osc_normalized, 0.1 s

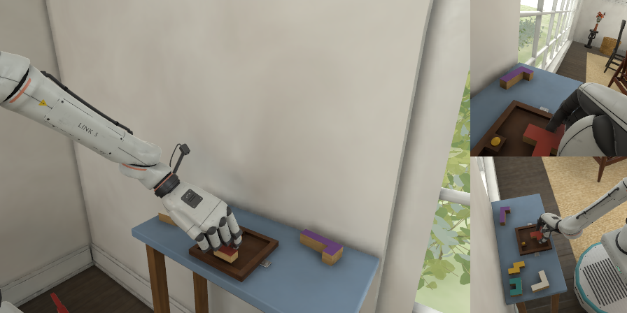R 529 -183 48, 39 -7 -92, -14 -99 2, 31, tips 21 30 176, 21 103 178, 9 63 96, -14 59 85, -31 58 77. Camera -11 -526 485, 83 47 -32, 49 -87 -1

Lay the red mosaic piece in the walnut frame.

[0.009, 0.005, -0.008, 0.008, 0.004, 0.000, 0.77, 0.000, 0.000, 0.000, 0.000, 0.000, 0.000, 0.000, 0.000, 0.000, 0.000, 0.000, 0.000, 0.000, 0.000, 0.000]
